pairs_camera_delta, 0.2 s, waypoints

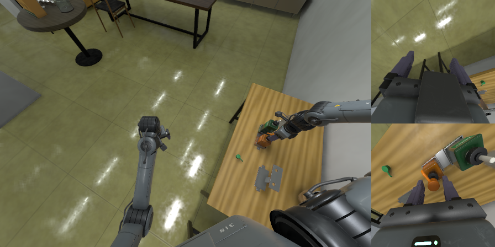R 526 75 736, 0 41 91, 79 -55 25, 46. L -144 93 689, 0 42 91, 92 -35 16, 94. Camera 1572, 0 -42 -91

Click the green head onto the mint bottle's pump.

R: position x=+0 y=+0 z=+0 | L: position x=+0 y=+0 z=+0
